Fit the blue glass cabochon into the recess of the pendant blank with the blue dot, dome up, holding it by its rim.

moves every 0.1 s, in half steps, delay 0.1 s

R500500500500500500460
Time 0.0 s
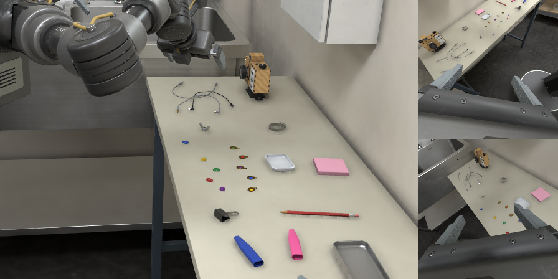C524 R501628631525565572595501467110e464593523 L410638738568562461432532434110e304612760

R512504511500500500460
R530512527500500500460
R549522547500500500460
R560534565500500500468
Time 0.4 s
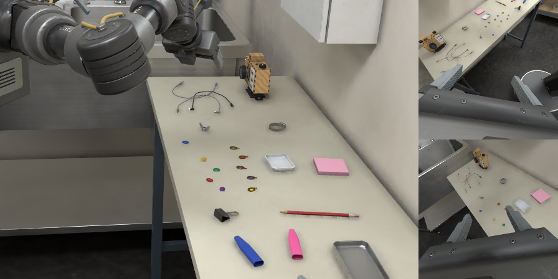C524 R506631636524565572595501468063e471593527 L410638738568562461432532434110e304612760

R556540572499508501500
R545542570496520504500
R529542564495530506500
R514544559495534509500
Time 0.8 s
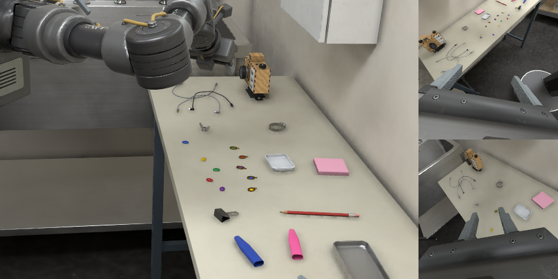C524 R516639650530567568590503457045e488595542 L410638738568562461432532434110e304612760

R502546555495538509500
R493548550492538509500
R489538539495530506500
R490524523497518503500
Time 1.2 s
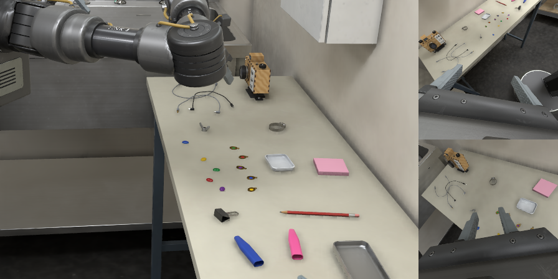C524 R515649661541572556577506437045e503602564 L410638738568563461432532434110e304612760

R491512510499512501500
R492510506497510503500
R493512507497508503500e515508540
R495512512499508501500e513500536 Le499498501
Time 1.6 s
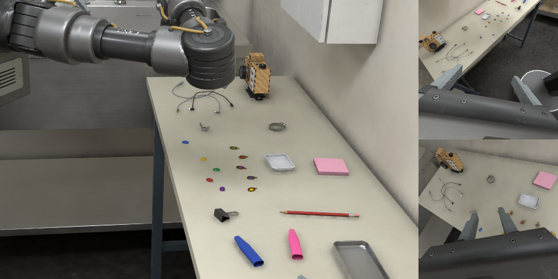C524 R514651663544573552572506431045e507606572 L410638738568562461432532434110e304612760

R491512513499508501500
R489512512499508501500
R490512508497508503500e509462532 Le499500501
R486518512496514504500e510440555
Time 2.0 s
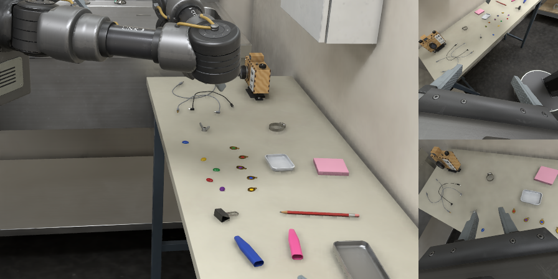C524 R512654665545574549568507427045e509604579 L410638738568562461432532434110e304611760

R478530518495524506500e515418591
R471540523493530507500e509406634
R467546524492536506500e499402666
R460552523492536509500e481422677
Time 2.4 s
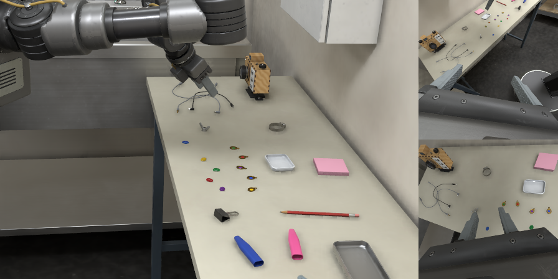C524 R507661670550578538553507416045e511587603 L410638738568562461432532434110e304612760

R457556521492538509500e467438680
R458556516493538510500e452454667
R461558513493538510500e447470646
R465556512493536510500e451490617
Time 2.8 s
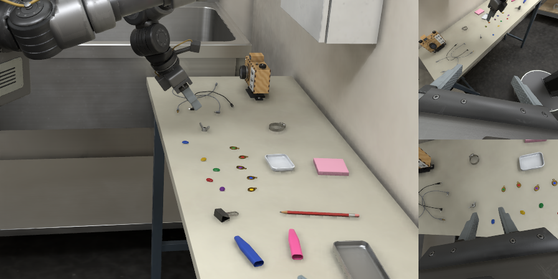C524 R498673674552583521529506404045e502577637 L410638738568562461432532434110e304612760

R471558509493536510500e460510593
R479558505493536510500
R487560499493536510500
R494556497495534509500
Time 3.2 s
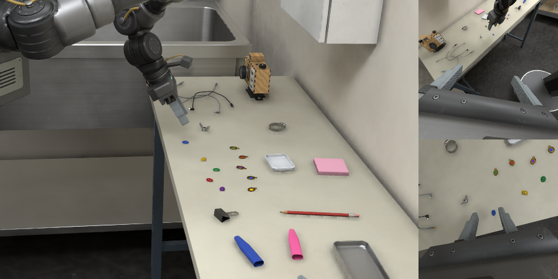C524 R494686675549587501500502400045e496582653 L410638738568562461432532434110e304612760

R500542497496526507500
R501524499497514506500
hold
R501502499
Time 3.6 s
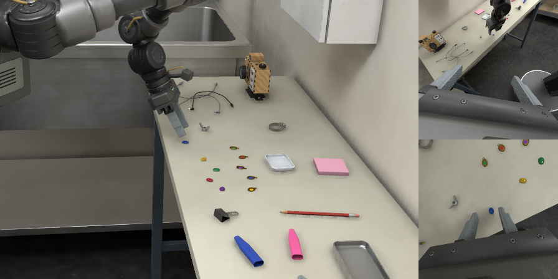C524 R494691674546588495490500400045e496586655 L410638738568562461432532434110e304612760

R500500500500500500500
R500500500
hold
hold
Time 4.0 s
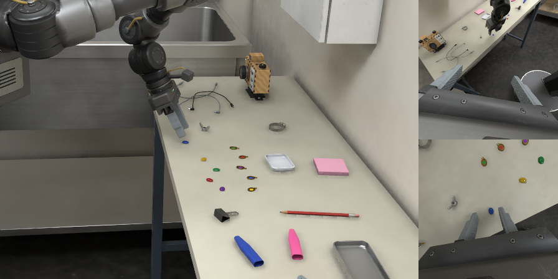C524 R494691675546588495490500400045e496586655 L410638738568562461432532434110e304612760

R500498500500500500475
R501500499
R505504497
R507506495
R507508495500498500500
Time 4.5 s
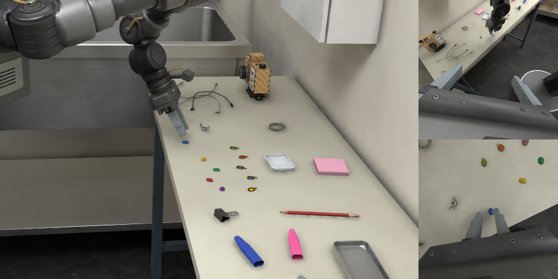C524 R495692674546588495490500400020e497587654 L410638738568562461432532434110e304612760

R507508495
R507508495
R505508497
R505508497
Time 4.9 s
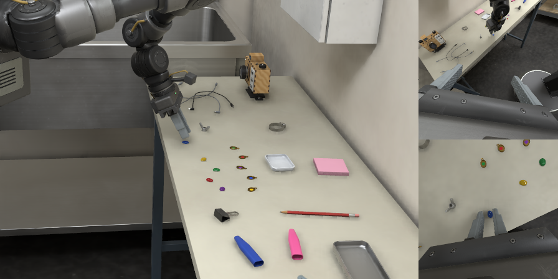C524 R496693673546589495491500400020e498588653 L410638738568562461432532434110e304612760

R505508497500498500500
R504510496
R503510497
R501510499
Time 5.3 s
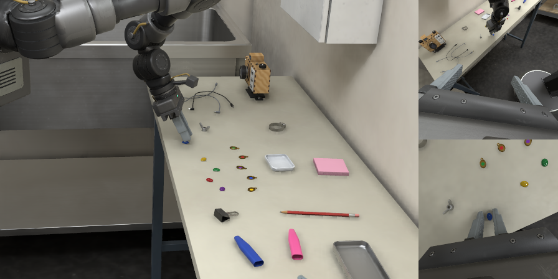C524 R497695673546589496492500400020e499590652 L410638738568562461432532434110e304612760

R500508500
R499508501
R499508501
R499508501
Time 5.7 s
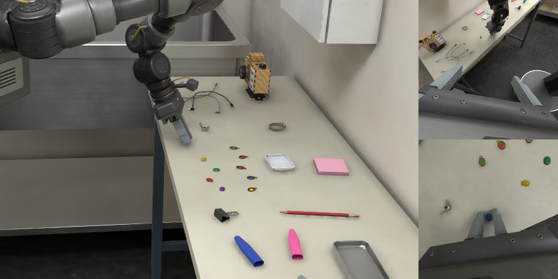C524 R497697673546588496492500400020e499591653 L410638738568562461432532434110e304612760

R500500500
hold
hold
hold
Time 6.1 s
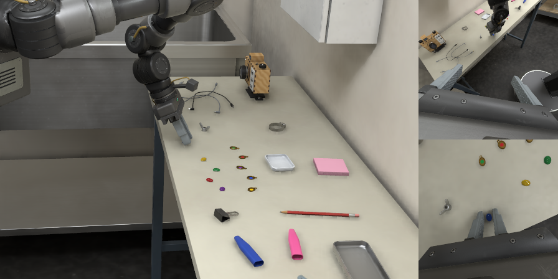C524 R497697673546588496492500400020e499591652 L410638738568562461432532434110e304612760

hold
hold
R500500500500500500497
R500500500500500500496
hold
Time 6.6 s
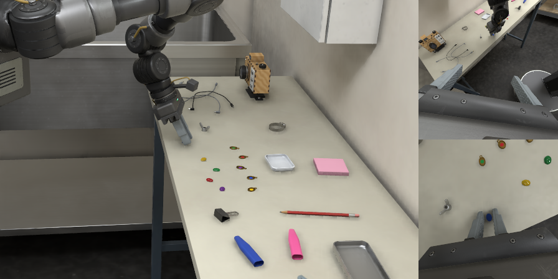C524 R497697673546588496492500400016e499591652 L410638738568562461432532434110e304612760

R500500500500500500497
hold
R500500500500500500497
hold
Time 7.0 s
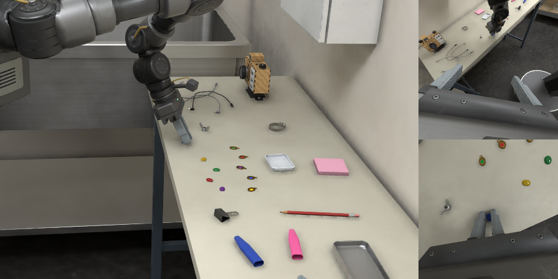C524 R497697673546588496492500400012e499591652 L410638738568562461432532434110e304612760

hold
R500500500500500500496
R500500500500500500509
hold
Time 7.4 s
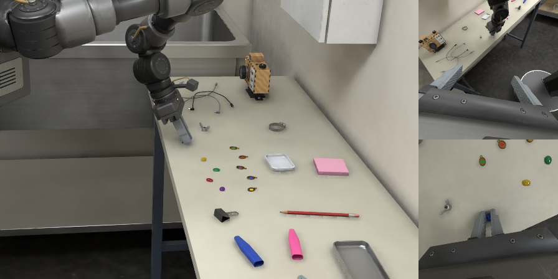C524 R497697673546589496492500400012e499591652 L410638738568562461432532434110e304612760

hold
hold
hold
R504482493500498500500
R512464481500496503500
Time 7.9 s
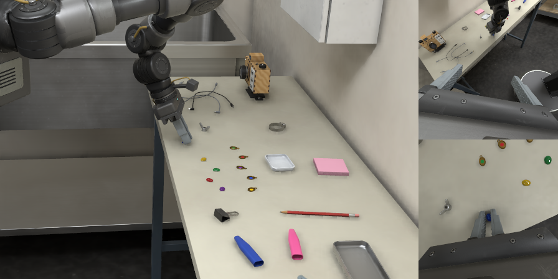C524 R497696672546588496492500400012e499590652 L410638738568562461432532434110e304612760

R530452457500492506500
R546454434500490508500
R557466419499488510500
R562476413499488510500e544518319
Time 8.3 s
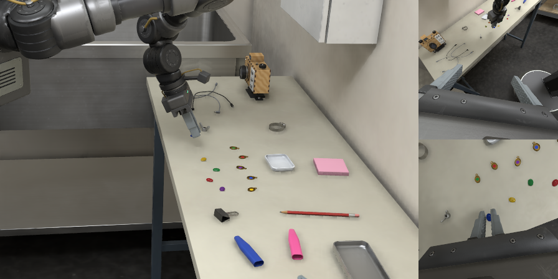C524 R506687661542591499499499400012e508585627 L410638738568562461432532434110e304612760

R563486412500490508500
R562494410499492507500
R562502410499490507500e495566332
R560510412499488507500e481584338
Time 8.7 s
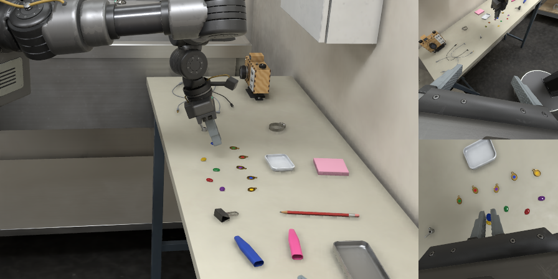C524 R520685640535594502508499400012e511595590 L410638738568562461432532434110e304612760

R562520410499488510500e470582354
R556528416499488510500e463564386
R538530446499488507500e474538431
R520528472499490504500e487518470
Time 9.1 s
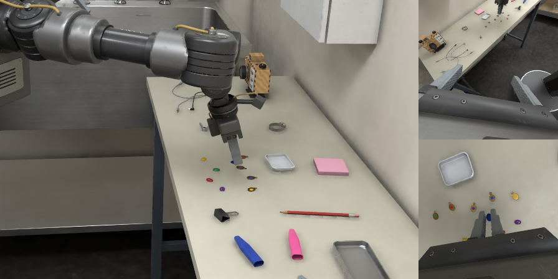C524 R529690626528596504515500401012e504608566 L410638737568562461432532434110e304612760

R507516493e497504492
Re500500497
hold
hold
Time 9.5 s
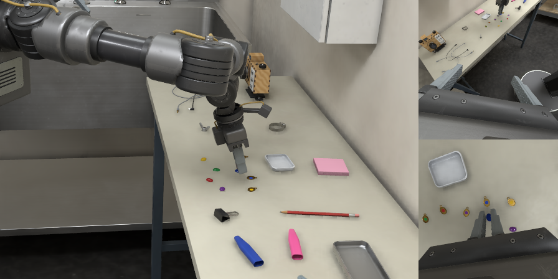C524 R530692625527596504517500401012e504609565 L410638738568562461432532434110e304612760

hold
hold
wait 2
R510504501500496500500
R521508503500494500500
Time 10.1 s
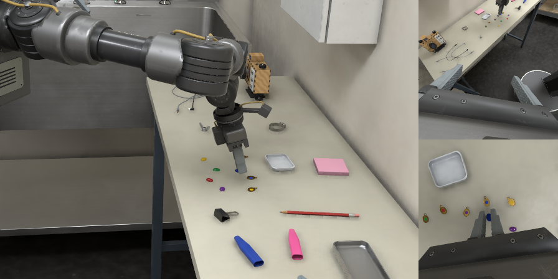C524 R530692625527596505517500402012e504609565 L410638738568562461432532434110e304612760

R527512506500492500500
R527514506500492500500
R520512505500492500500
R516508503500494500500
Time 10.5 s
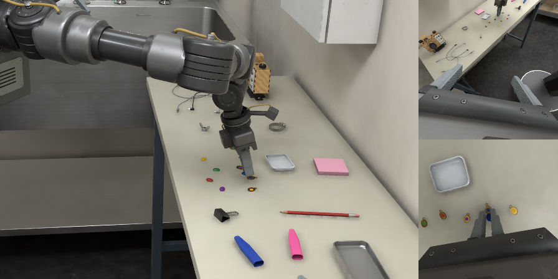C524 R536695626527596506524499403012e505608567 L410638738568562461432532434110e304612760

R509504502
R506502503
R504502501
R504502501
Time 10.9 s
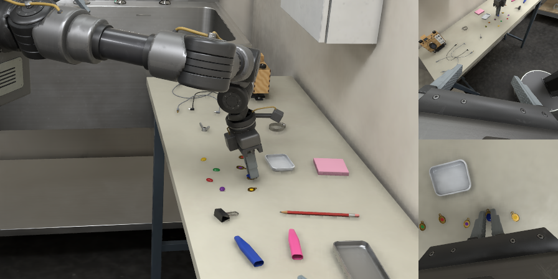C524 R538696627527596506525499403012e505608568 L410638738568562461432532434110e304612760

R503500500501498499500
R503498500503498497500
R501498501504500493500
R501500501504502490500
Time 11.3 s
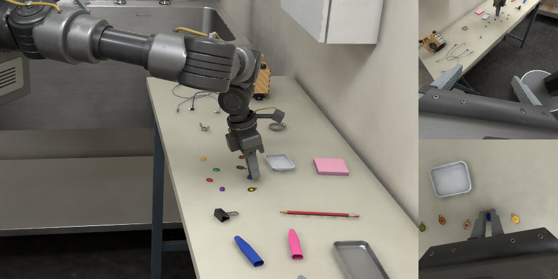C524 R538696627528596508526500403012e505608567 L410638738568562461432532434110e304612760

R500500500501500493500
hold
hold
hold
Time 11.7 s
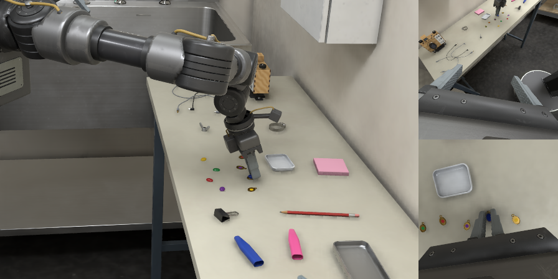C524 R539696627532594508526500403012e504609566 L410638738568562461432532434110e304612760

R500500500500500500510
R500500500500500500509
hold
hold
hold
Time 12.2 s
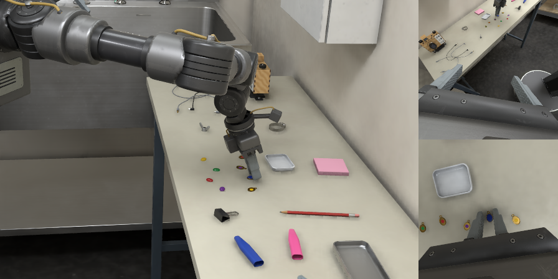C524 R539696627532594508526500403021e504609566 L410638738568562461432532434110e304612760

hold
R500494500
R500484500500500497500
R496470499501500496524
R487452496501500493500
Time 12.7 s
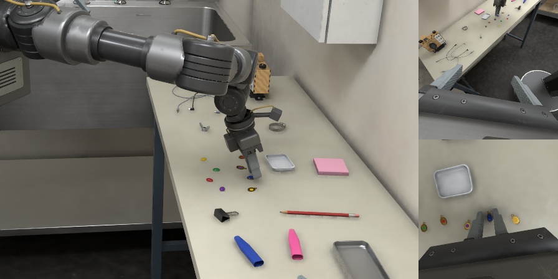C524 R539694627533594508526500403021e504609564 L410638738568562461432532434110e304612760

R478442494502500491500
R470438492502500491500
R470448492501500493500e493496483
R473462494501500496500e497490492
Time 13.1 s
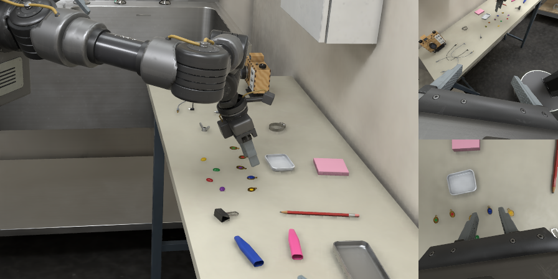C524 R534682626538592510526500403045e501610560 L410638738568562461432532434110e304612760

R480480495500500497500
R490492496
R499496499
hold
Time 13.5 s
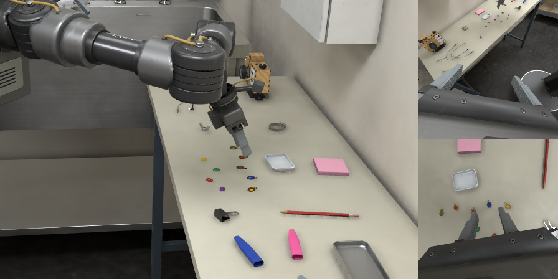C524 R531679625540591511526500403045e501609559 L410638738568562461432532434110e304612760

hold
hold
hold
hold
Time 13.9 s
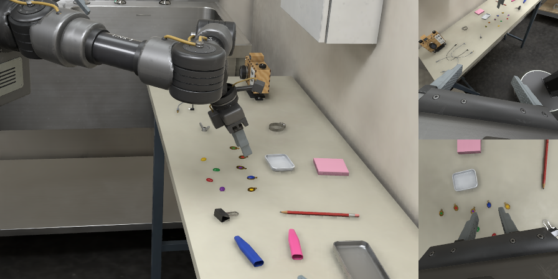C524 R531678625540591510526500403045e501609559 L410638738568562461432532434110e304612760

hold
hold
hold
hold
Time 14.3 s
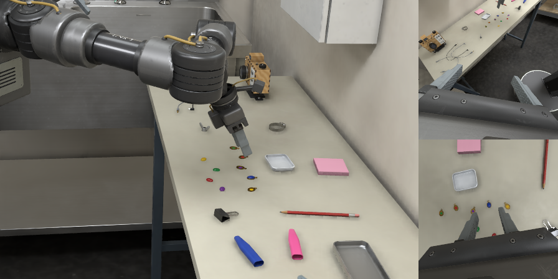C524 R531679625540591510526500403045e501609559 L410638738568562461432532434110e304612760

done
